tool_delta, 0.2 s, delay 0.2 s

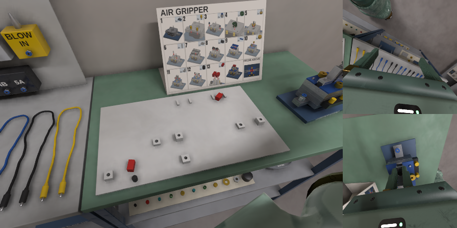R 565 317 468, -1 100 2, 36 2 -93, 14. L -447 194 -116, 0 100 0, -88 0 -48, 110. Base. Head -29 49. Camera 1317, 0 75 66, 100 0 0

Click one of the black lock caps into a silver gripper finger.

R501499505500500500486 L500500500 B500500500
